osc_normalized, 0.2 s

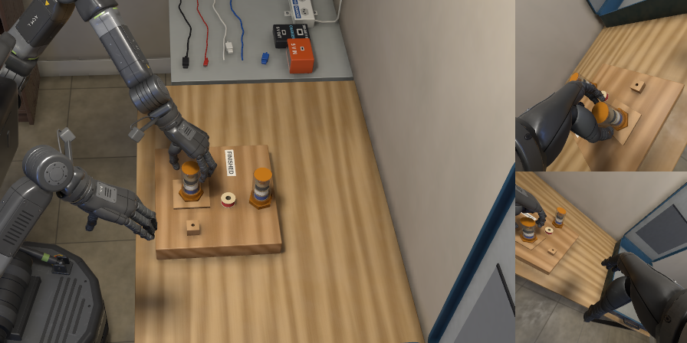R 459 -244 307, 0 0 -100, 99 17 0, 96, tips 15 -12 123, 21 106 124, 4 106 125, -13 107 122, -28 104 102. L 547 54 140, 0 0 -100, -96 29 0, 56, tips 15 -11 124, 24 -82 126, 6 -82 125, -10 -40 66, -21 -39 60. Camera 747 -1055 1467, -2 65 -76, 99 10 5

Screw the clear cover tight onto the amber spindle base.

[0.005, 0.003, -0.001, 0.000, 0.000, 0.000, -1.00, 0.000, 0.000, 0.000, 0.000, 0.000, 0.000, 0.000, 0.000, 0.000, 0.000, 0.000, 0.000, 0.000, 0.000, 0.000, 0.004, 0.002, -0.005, 0.003, 0.003, 0.541, -0.16, 0.000, 0.000, 0.000, 0.000, 0.000, 0.000, 0.000, 0.000, 0.000, 0.000, 0.000, 0.000, 0.000, 0.000, 0.000]
